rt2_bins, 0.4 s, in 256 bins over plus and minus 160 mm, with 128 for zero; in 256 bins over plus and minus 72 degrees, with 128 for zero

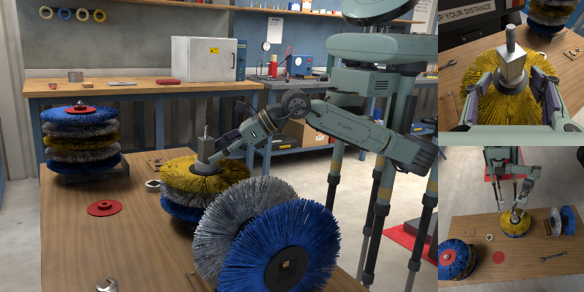R 767 180 198, 73 -33 -60, -41 -91 0, 73. Base. Camera 1053 1009 502, -32 -90 -31, -95 32 4

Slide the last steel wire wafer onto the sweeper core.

0 104 139 141 128 128 128 99 128 128 128
